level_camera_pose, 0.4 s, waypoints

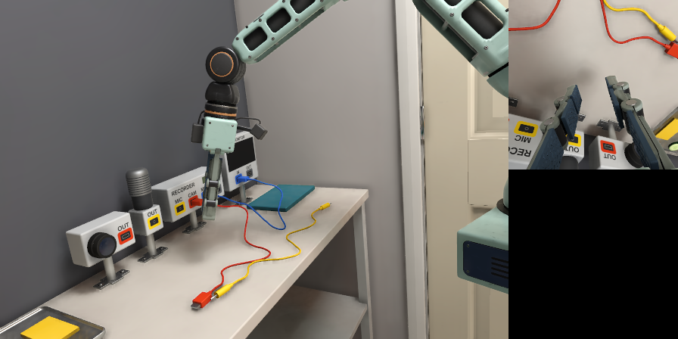R -124 238 750, -27 96 -3, 16 1 -99, 37. Camera 360, -3 23 97, 99 13 0
R469560438473596497516501401037

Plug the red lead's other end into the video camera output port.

R468565413477596484557500418037
